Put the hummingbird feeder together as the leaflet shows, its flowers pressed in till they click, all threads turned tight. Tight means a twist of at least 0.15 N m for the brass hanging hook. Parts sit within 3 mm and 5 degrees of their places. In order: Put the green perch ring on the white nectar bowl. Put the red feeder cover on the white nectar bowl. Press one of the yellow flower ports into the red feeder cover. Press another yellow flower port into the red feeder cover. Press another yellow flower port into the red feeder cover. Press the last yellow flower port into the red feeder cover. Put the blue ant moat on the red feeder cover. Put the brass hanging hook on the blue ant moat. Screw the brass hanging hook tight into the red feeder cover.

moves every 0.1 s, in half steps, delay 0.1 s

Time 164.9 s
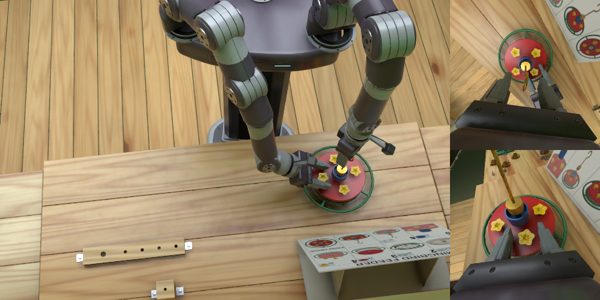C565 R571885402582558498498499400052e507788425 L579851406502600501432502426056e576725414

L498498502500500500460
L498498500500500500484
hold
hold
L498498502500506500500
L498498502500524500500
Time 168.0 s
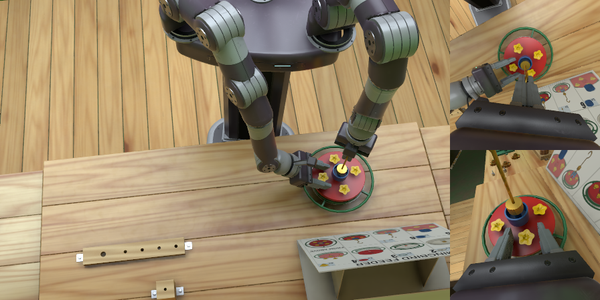C565 R571885402582557498498499400052e507788425 L579851406499600500579501438005e578725414

L498500502498606500500
L498500502498608500500
L498500502498608500500
L498500502498608500500
L498500502498606500500
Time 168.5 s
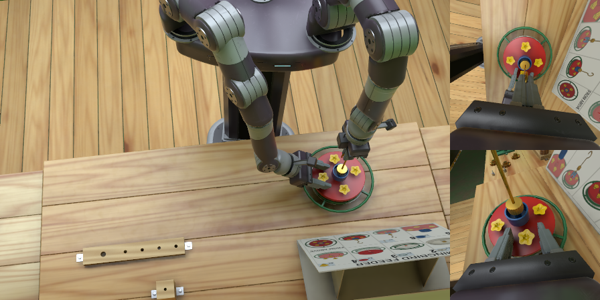C565 R571885402582557498498499400052e507788425 L579852406499600500490499400005e578725415

L498500502498606500500
L498500500498608500500
L498500500498608500500
L498500500496608500500
L496500500496600500500
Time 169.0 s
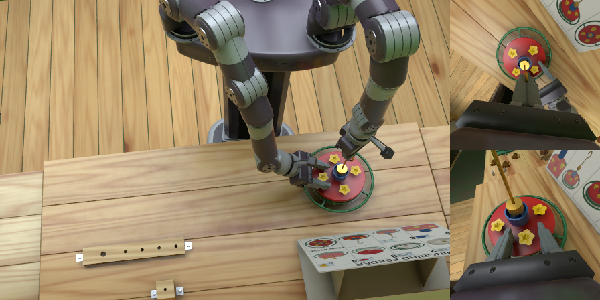C565 R571885402582557498498499400052e507788425 L579852406498600500416498446005e578725414

L496500500496580498500
L498500500498562498500
L498500500498552500500
L498500500498550500500
L496500500498550500500
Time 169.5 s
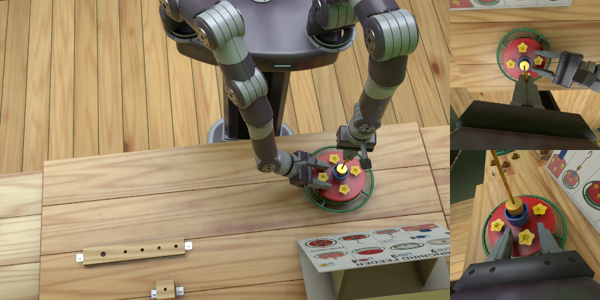C565 R571885402582557498498499400052e507788425 L579852406499600500401499514005e578725415

L496500500498552500500
L496500500498552500500
L496500500500544502500
L496500502500526502500
hold
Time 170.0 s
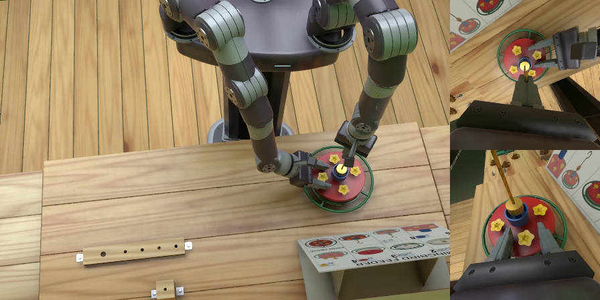C565 R571885402582558498498499400052e507788425 L579852406499600500417499556005e578725415

hold
hold
hold
hold
hold
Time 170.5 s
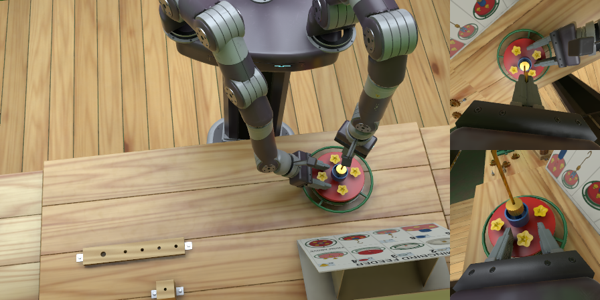C565 R571885402582558498498499400052e507788425 L579852406498600500419499559005e578725416

L500498502
hold
hold
hold
hold
hold
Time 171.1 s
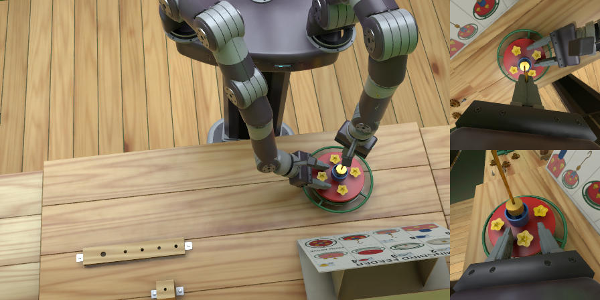C565 R571885402582558498498499400052e507788425 L579852406498600500419499559005e578725416

hold
hold
L500498502500500500535
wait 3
L498498500
R492500506 L498482500
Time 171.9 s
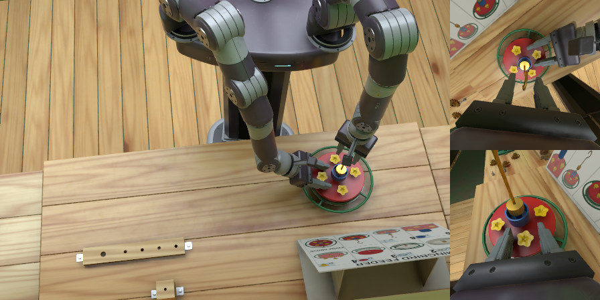C565 R571885402582558498498499400052e507788425 L579851406498600500419499559040e578725416

R488484506 L500460502
R482466503500500504500 L508450508500496500500
R470456503500500508500 L517454517500490500500
R450452504501500514500 L535466527500478500500
R432450504501500518500 L555478536500470500500
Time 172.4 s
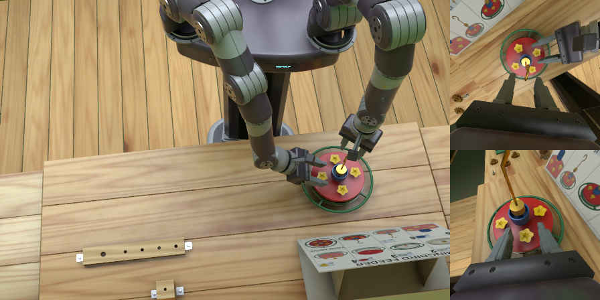C565 R567880402579561498498500400052e506780424 L581843407498600499418499557040e579716418

R428450505501498520500 L565486540500466498500
R430454503501498520500 L569488543502464498500
R442462502501500518500 L567488540502464498500
R458472502501500514500 L563490540500466498500
R476484503 L551490534500474498500
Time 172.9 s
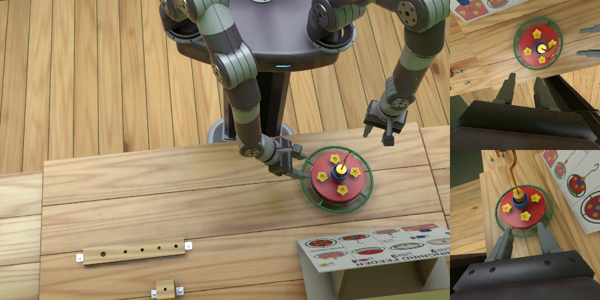C565 R550868403568573499498500400052e500760422 L598838416498600499404498530040e593711425

L535492525500480498500
R496498502 L517496515
L506500506502496500500
hold
L498500502
